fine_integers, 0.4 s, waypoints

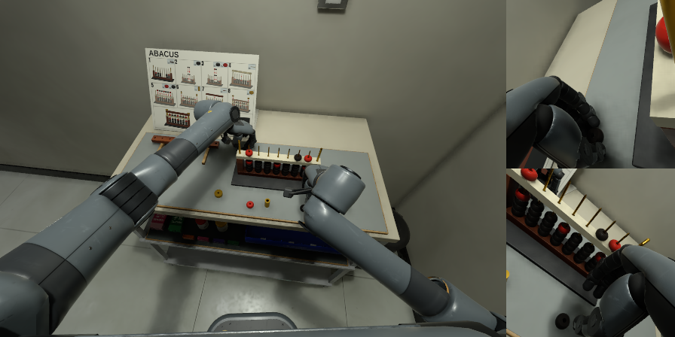R 453 -167 96, 1 -1 -100, 99 -15 1, 34, tips 17 21 123, 26 72 125, 6 72 125, -13 40 66. L 698 15 28, 0 1 -100, -52 85 0, 18, tips 17 -27 123, 25 -64 124, 6 -60 124, -13 -40 65. Camera 123 -2 635, 62 -2 -79, -3 -100 0
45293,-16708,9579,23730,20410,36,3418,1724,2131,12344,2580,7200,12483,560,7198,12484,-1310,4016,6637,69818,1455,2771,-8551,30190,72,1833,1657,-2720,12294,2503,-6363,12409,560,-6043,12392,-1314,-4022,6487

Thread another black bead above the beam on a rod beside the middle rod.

44407,-16575,6160,23748,20416,34,3429,1735,2086,12342,2600,7254,12483,560,7196,12486,-1315,4019,6601,69748,1523,2198,-8564,30218,86,333,1670,-3084,12217,2505,-6282,12409,560,-5963,12397,-1314,-4021,6199
